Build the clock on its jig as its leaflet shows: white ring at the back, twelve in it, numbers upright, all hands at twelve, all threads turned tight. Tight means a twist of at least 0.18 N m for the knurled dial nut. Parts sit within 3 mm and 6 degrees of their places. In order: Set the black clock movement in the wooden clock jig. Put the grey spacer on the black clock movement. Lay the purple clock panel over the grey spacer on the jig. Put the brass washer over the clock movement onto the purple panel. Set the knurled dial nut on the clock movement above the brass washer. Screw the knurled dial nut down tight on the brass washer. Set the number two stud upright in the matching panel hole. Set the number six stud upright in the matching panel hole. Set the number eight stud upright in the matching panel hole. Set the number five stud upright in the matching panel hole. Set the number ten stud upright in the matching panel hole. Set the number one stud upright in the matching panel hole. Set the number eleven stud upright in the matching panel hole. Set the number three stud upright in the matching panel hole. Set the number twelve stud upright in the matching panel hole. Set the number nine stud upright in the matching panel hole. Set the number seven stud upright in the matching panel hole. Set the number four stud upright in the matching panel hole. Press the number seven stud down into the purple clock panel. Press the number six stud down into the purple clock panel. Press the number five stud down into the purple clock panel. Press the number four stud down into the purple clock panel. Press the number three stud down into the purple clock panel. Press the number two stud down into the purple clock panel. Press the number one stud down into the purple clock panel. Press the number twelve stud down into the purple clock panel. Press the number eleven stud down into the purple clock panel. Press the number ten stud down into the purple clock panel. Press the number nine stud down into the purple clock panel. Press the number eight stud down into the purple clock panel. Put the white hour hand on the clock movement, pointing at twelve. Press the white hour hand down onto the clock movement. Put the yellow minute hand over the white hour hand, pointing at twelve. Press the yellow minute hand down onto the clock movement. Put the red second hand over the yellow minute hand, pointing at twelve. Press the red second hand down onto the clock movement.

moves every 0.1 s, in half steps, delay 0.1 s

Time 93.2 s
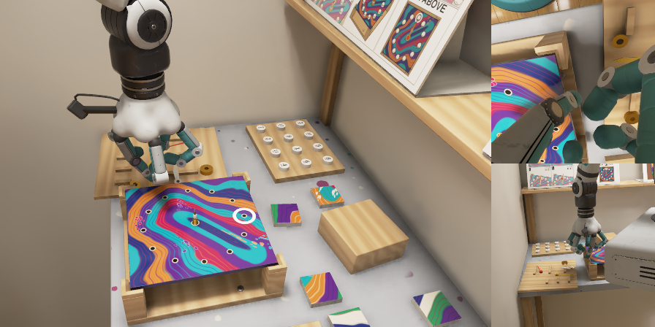C536 R466609388500600499570500571020t500500647i526491608m516522609r484522609l474492608e431456356

R455530549502430501500
R469526532502454501500
R486518516502476501500
hold
R498500499
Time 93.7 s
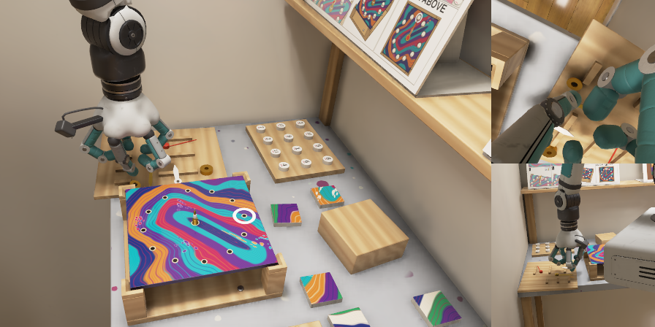C536 R456616400500600500523500597020t500500647i526491608m516522609r484522609l474492608e429461367

hold
R499498497500500500500
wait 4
R501500498
hold
hold
R501498498
hold
R501500498
